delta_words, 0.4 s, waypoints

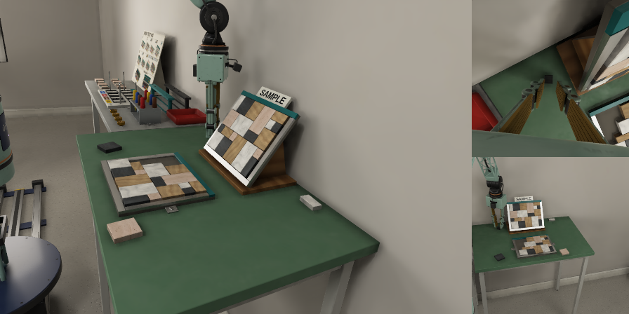R -49 333 1020, 5 100 -2, -11 -1 -99, 34. Base. Camera 384, 3 38 92, 100 -8 0

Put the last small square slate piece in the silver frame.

R right 13 away 5 tipaway 1 ccw 7 tipright 2 B500501500
